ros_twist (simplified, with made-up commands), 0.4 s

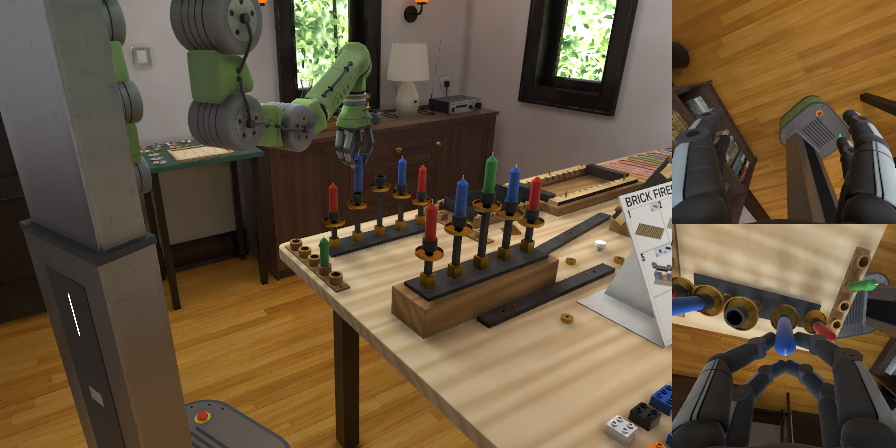R 532 -166 241, -1 1 -100, -99 16 1, 15, tips 19 -14 146, 18 17 146, -18 6 146, -18 -4 146. L 128 464 99, 0 0 -100, 70 -71 0, 126, tips 18 74 147, 18 -74 147, -18 -74 147, -18 74 147. Base. Camera -508 -865 599, 74 54 -40, 59 -81 -2

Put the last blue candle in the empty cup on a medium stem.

right_twist: {linear: {x: -0.001, y: 0.004, z: -0.002}, angular: {x: 0.00, y: 0.00, z: 0.00}}
right_gripper: {position: 0.000}
right_thumb: {thumb_x: 0.000, thumb_y: 0.000, thumb_z: 0.000}
right_index: {index_x: 0.000, index_y: 0.000, index_z: 0.000}
right_middle: {middle_x: 0.000, middle_y: 0.000, middle_z: 0.000}
right_ring: {ring_x: 0.000, ring_y: 0.000, ring_z: 0.000}
left_twist: {linear: {x: 0.000, y: 0.000, z: 0.000}, angular: {x: 0.00, y: 0.00, z: 0.00}}
left_gripper: {position: 0.126}
left_thumb: {thumb_x: 0.000, thumb_y: 0.000, thumb_z: 0.000}
left_index: {index_x: 0.000, index_y: 0.000, index_z: 0.000}
left_middle: {middle_x: 0.000, middle_y: 0.000, middle_z: 0.000}
left_ring: {ring_x: 0.000, ring_y: 0.000, ring_z: 0.000}
cmd_vel: {linear: {x: 0.000, y: 0.000}, angular: {z: 0.000}}
